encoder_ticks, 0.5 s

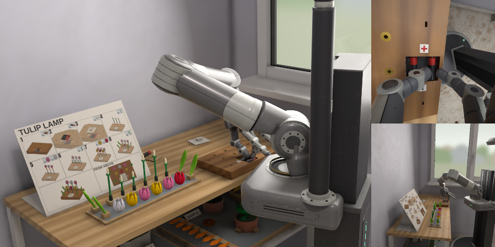R joints -21 62 -84 124 27 82 85, 303 -286 857, -30 1 -95, -90 32 28, 8, tips 0 -15 176, 30 123 159, 0 16 178, -30 119 162. Torso joints 676. Base. Camera -342 1381 1608, 45 -83 -33, -89 -46 -6
1804,2748,1094,3454,2350,2980,3014,8,0,-15,176,30,123,159,0,16,178,-30,119,162,676,0,0,2048

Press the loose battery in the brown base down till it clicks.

1774,2644,1029,3577,2508,2867,2895,0,0,-9,176,30,125,157,0,7,177,-30,124,157,676,0,0,2048
